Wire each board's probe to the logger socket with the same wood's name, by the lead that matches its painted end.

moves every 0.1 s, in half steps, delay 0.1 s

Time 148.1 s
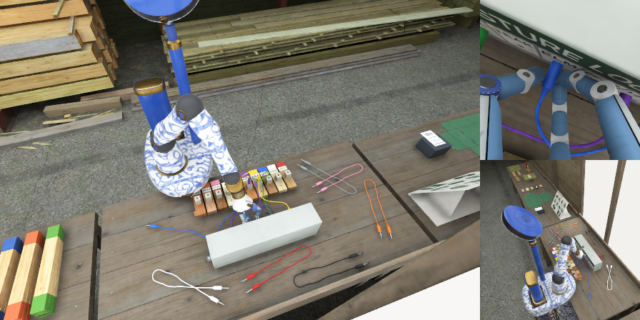C550 R503758374531585457406521472016t500468644i509503647m494503646e451633421

Rt500495502
R500500500t500499503
hold
hold
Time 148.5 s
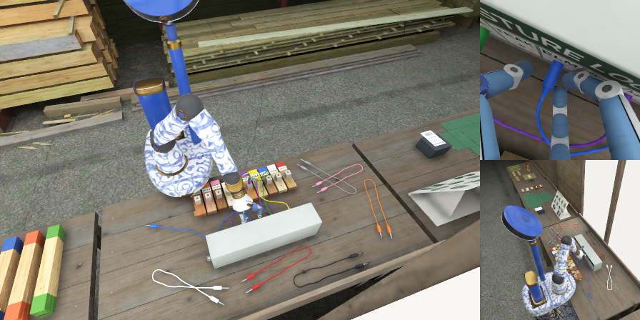C550 R503758374532585457406521472027t500459645i510506646m490506647e451633421

R500500500t500501501
hold
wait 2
R484480510507504498500
R465460519516512496500
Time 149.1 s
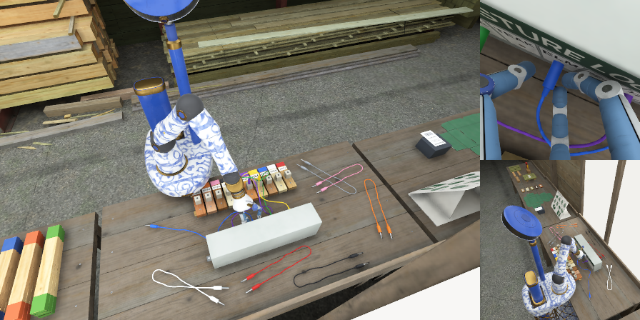C550 R502756375532585458406522473026t500461647i510506646m490506647e449632422

R440462517531526493500
R426474511547538491500
R415486504555546492500e495488538
R405494503555550498500
